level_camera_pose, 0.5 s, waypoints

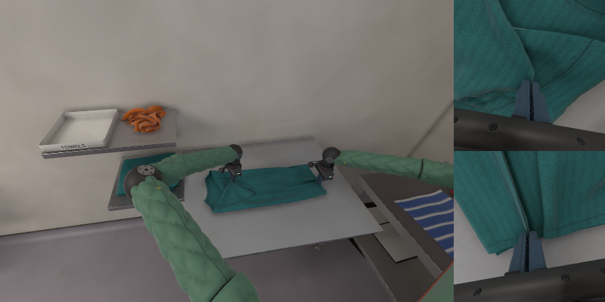R 547 935 775, 0 100 0, -15 0 99, 3. L 47 922 773, 0 100 0, -47 0 88, 2. Base. Camera 966, 1 67 74, 100 -2 0
R637734444500600500485500599003 L512730443500600500453500588002 B500500500

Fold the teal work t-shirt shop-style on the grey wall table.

R637734444499600500486500599002 L512731444500600500453500588000
